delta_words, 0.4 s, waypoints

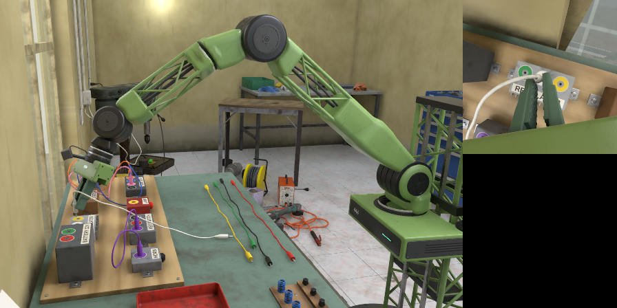R -394 443 1013, -35 87 -35, -71 0 70, 10. Base. Camera 1374, 1 27 96, 100 -2 0

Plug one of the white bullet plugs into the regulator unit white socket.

R down 8 cw 1 close 10 B500500500
